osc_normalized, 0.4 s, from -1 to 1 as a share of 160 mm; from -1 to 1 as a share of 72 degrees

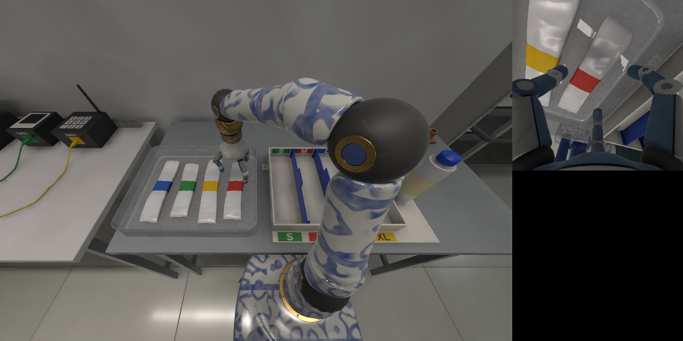R 403 219 89, 1 -2 -100, 0 -100 2, 97, tips 0 -56 147, 49 28 147, -49 28 147. Base. Head 0 52. Camera 16 151 569, 62 0 -78, 0 -100 0

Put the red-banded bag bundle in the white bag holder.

[-0.001, 0.001, -0.056, 0.000, 0.000, 0.000, -0.37, 0.000, 0.000, 0.000, 0.000, 0.000, 0.000, 0.000, 0.000, 0.000, 0.000, 0.000, 0.000, 0.000, 0.000]
